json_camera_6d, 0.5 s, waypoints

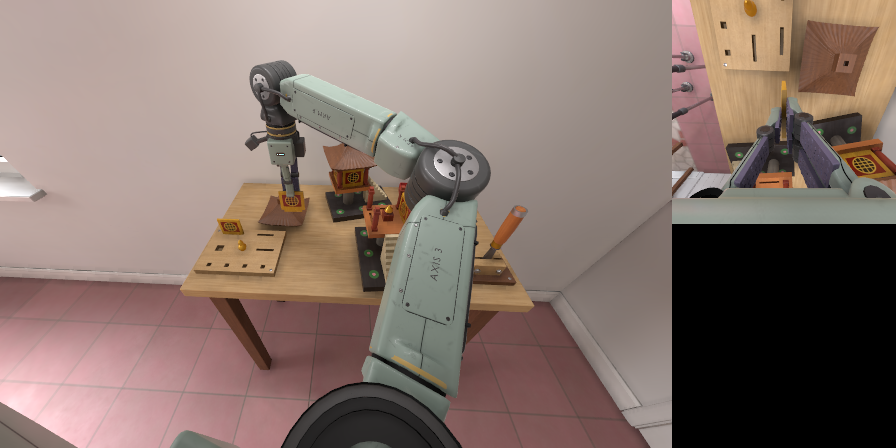R -119 -91 624, -1 73 69, 2 -69 73, 5. Base. Camera 547, 0 -73 -68
{"arm": {"position": [-0.119, -0.091, 0.624], "rotation": [-1.000, -0.019, 0.010, 0.020, -0.685, 0.728], "gripper": 0.005}, "base": [0.000, 0.000, 0.000]}

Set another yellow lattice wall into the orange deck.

{"arm": {"position": [0.060, -0.160, 0.566], "rotation": [-0.999, 0.026, -0.025, -0.036, -0.685, 0.728], "gripper": 0.003}, "base": [0.000, 0.000, 0.000]}
